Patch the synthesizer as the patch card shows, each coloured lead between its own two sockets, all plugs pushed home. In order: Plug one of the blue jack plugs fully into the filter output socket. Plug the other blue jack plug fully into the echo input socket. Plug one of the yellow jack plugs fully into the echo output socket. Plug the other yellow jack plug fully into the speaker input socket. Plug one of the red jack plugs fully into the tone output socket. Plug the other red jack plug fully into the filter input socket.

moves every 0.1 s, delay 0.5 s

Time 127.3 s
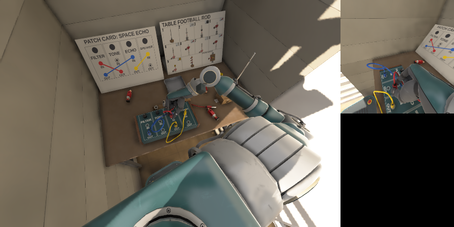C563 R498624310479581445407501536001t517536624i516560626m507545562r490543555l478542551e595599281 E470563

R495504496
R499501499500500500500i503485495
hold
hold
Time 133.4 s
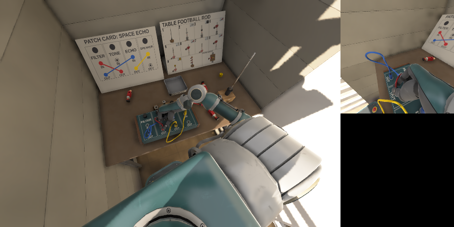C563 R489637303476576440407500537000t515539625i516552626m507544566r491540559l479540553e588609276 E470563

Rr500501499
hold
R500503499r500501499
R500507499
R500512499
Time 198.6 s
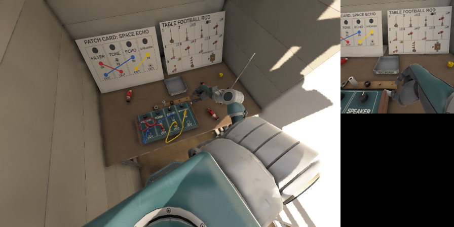C563 R532649351436577497496500600009t515530624i515564625m507544574r490541566l479539560e570624247 E470563

R497506499
R494512498
R494514498
R495511499
R497510499
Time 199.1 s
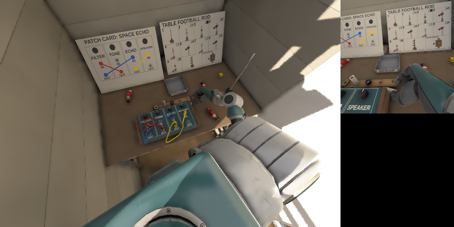C563 R532652350433574497496500600009t515530624i515564625m507544574r490541566l479539560e568625246 E470563

R497508499
R499505499
hold
hold
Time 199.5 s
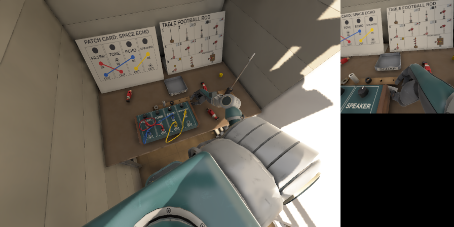C563 R531656350433574497495500600009t515530624i515564625m507544574r490541566l479539560e567625245 E470563

Rt500502500i500498500
Rt500504500i500496500
Rt500504500
Rt500501500i500499500
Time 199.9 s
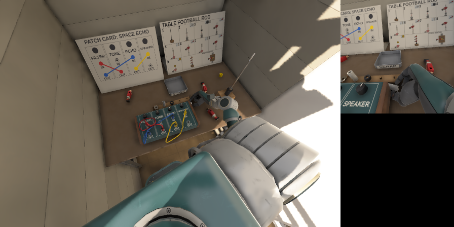C563 R530659350433574497495500600009t515530624i515564625m507544574r490541566l479539560e566626245 E470563

Rt501505499i501495499m500500499r500500499l500500499
Rt501509497i502490497m500500497r500500497l501500497
Rt501510497i502489496
Rt500508498i501492497m500500497r500500497l501501497
Rm500500497r500500497l501500498
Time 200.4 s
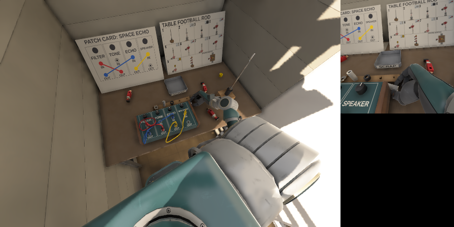C563 R530659350433574497496500600004t515533624i515561625m507544574r490541566l479539560e566626245 E470563

R500500500m500500497l500500498
R502500500m500500497r500500497l500500498
R506500500
R509500500t501509497i501493498m500500497r500501497l500501498
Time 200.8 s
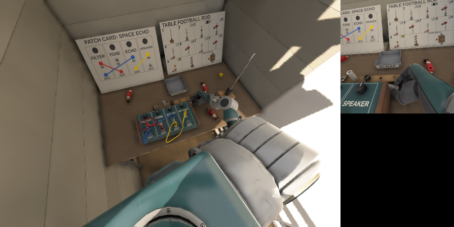C563 R530659350433574497496500600001t516535623i516558625m507544571r490540563l479539557e566626245 E470563

R512500501t501507498i501495499m500500497l500501498
R513501501t501507498i501494499m500500497r500501498l500501498
R513501501t500508498i501493498m500501497
R512501500i501491497r499501499l500501499
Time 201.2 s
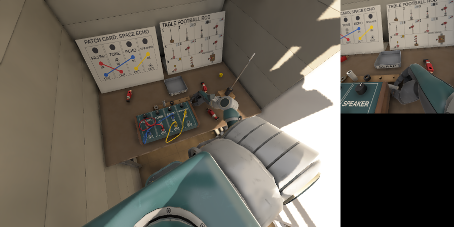C563 R530659350433574497496500600001t515535624i516557624m507544568r490540560l479540555e566626245 E470563

R507501500t499509498
R503501499t499506498i501493498r500501499
Rt499504499i501496499m500500501
Rt498503499i500497499m500499502r500500501l501500501
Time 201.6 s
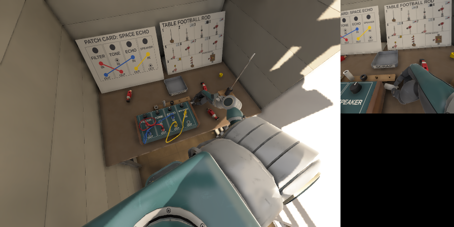C563 R535659351433574497496500600000t516536623i516557625m507544564r490541557l478541552e568625246 E470563

Rt499502499i500498499m500499503r500500502l501499502
Rt499501500i500499500m500500501r500500501l500500501
R499499499t500501500i500499500m500501499r500500499l500500499
Rt500499500i500501500m500500498
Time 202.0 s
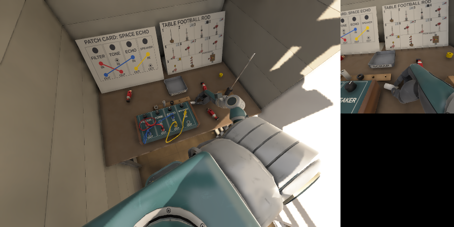C563 R538659351433574497496500600000t516537624i516557625m507545562r490542556l478542551e570624246 E470563

Rm500500498l500500499
R497500499500501500500t500498500i500502500
R494500498501503500500t500497500i500503500
R492502498501503500500t500493500i499508500m500501503r500499502l500500501
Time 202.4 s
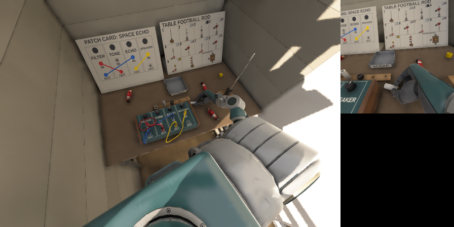C563 R538659351433574497496500600001t516536624i516558625m507545565r490542558l478541552e570624246 E470563

R493504498t499493500m500499504r500499506l501498505
R496506499m499498508r500499506l500499504
R498506499m499499504r500499503
R499505499m500498504r500500502l501498503
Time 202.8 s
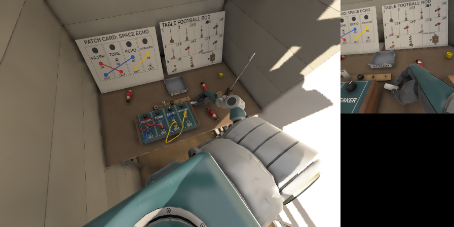C563 R538659351433574498496500600003t516534624i516559625m507545562r490542556l478542551e570624246 E470563

Rm500499503r500500502l501498503
Rm500499503l501499503
Rt498503500i500496500m500501503r500500503
hold
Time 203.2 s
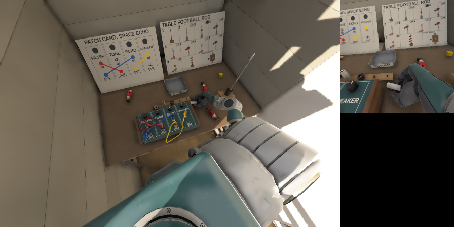C563 R536660350433574500499499600013t516527624i515567625m506543569r490541562l478540555e567625244 E470563

Rt498504500i500495500
R498504499t498504500i500494500
Rt498504500i500494500
Rt498504500i500493499
Rt498505500i500492499
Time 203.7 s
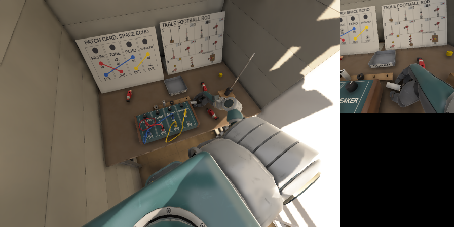C563 R536660351433574500499499600012t517527624i516567625m506542573r490540565l479539559e567625245 E470563

Rt498505500i500492499
Rt498503499i500496499
Rt499509497i502490496m500500498r500500498l500501499
Rt500516494i503484493m500500497r500500497l500500497
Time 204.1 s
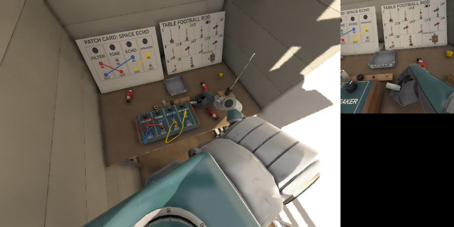C563 R536660351433574500499498600008t517530625i516563626m507543574r490540566l479539559e567625245 E470563

Rt500517494i503483493m500500497l501500497
Rt499517494i502483494m500500497r500500497l501501497
Rm500500497r500500497l501501498
Rm500500497l500500498
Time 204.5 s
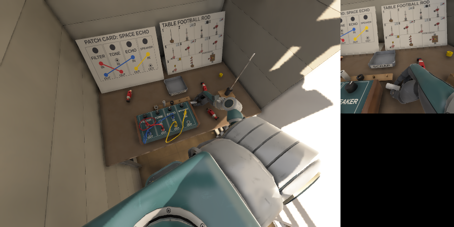C563 R536660351433574500499498600004t517532625i516560626m507543574r490540566l479539559e567625245 E470563

Rm500500497r500500497l500500498
hold
Rm500500497r500501497l500501498
R499503498
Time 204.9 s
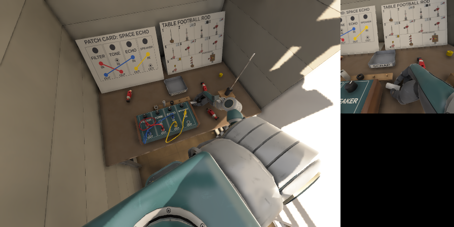C563 R536661351433574500499499600002t518534624i517559625m507543570r490540563l479539556e567625245 E470563

R499501498
R499497498m500501498r499501498l500501499
R499493498
R499488499t500513496i503485495r499501499
R499484500t500508498i502490497m500501499r500501499
R499486500t500506498i501492497
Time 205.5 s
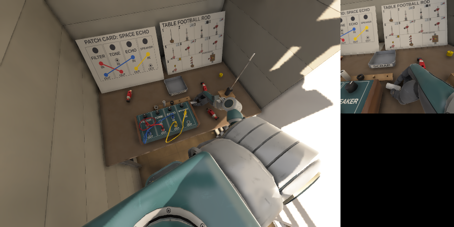C563 R536660351433574500499499600002t517534624i516558626m507544565r491541558l479540552e567625245 E470563

R500492499t500507498r500501500
Rm500500501
Ri501493498
R499500500
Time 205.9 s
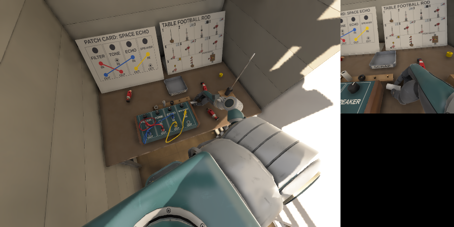C563 R536658350433574500499499600002t516534624i516559626m507545563r490542556l478541551e568625244 E470563

hold
hold
R499500500
Rt502508498
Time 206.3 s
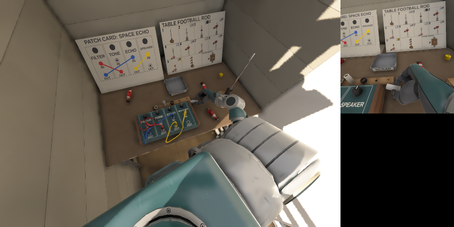C563 R536654350433574500499499600004t516533624i516558625m507545563r490543556l478541551e569624244 E470563

R499500500
hold
hold
R498497501500500497500
R496493503501500493500t500506498i501493498m500499501r500500501l500500501
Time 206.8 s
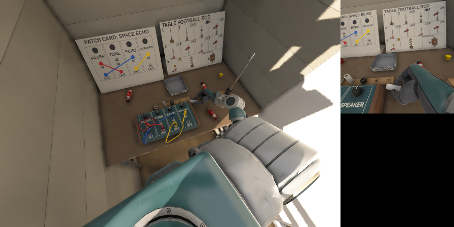C563 R536654350433574499499499600004t516533624i516559626m507545564r490543556l478541551e569624244 E470563

R494489505501500489500
R492487506500500486500i501494498m500499501r500499501
R491488507500500483500m500500501r500499501l501499501
R489490507500500481500t501505499
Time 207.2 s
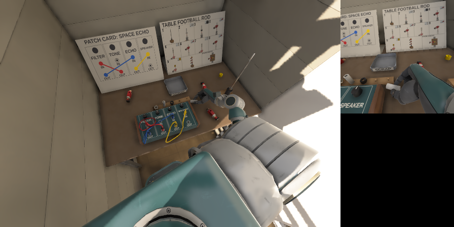C563 R536654350433574500499499600004t517533624i516559626m507545564r490543556l478541551e569624244 E470563

R488491506501500481500m500500501r500500501
R487492505501500481500m500500501l500500501
R487493504500500481500i500495499
R487494504500500481500t500506498i500494498
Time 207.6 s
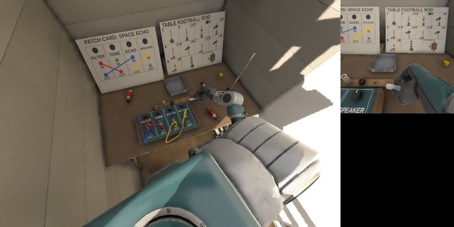C563 R534651352444583500498499600003t517533624i516559626m507544564r490543557l478541552e570624247 E470563

R487495503500500481500
R487496503501500480500i501494498
R486497502501500480500
R486498501500500481500t500507498i501493498
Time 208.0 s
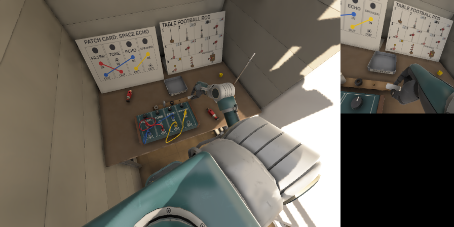C563 R531648355467594500498499600004t517533624i516559625m507544566r490542559l479541553e570625254 E470563

R485498500500500481500t500506499i501494499
R485498499500500481500t500507498i501493498
R485499499501500481500t500505499i501495498
R485500498501500481500t500506499i501493498
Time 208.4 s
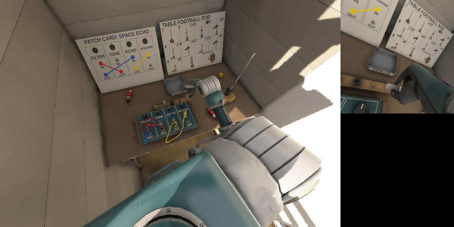C563 R527647357494600500498500600004t517533624i516559625m507544566r490542559l478541553e567626263 E470563

R485501498500500481500t500505499i501495499
R484502497500500481500
R484503496500500481500t500507498i501494498
R485504495501500482500t500505498
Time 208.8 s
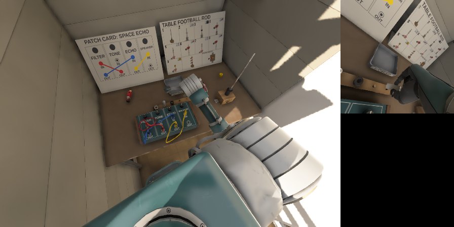C563 R522646357521598500497500600004t517533624i516559626m507544566r490542559l478541553e562626273 E470563

R486505495501500483500t500507498
R488507495500500484500t500505498i500495498e479504503
R491507495500500488500e480505497
R494506495500500492500e485505494
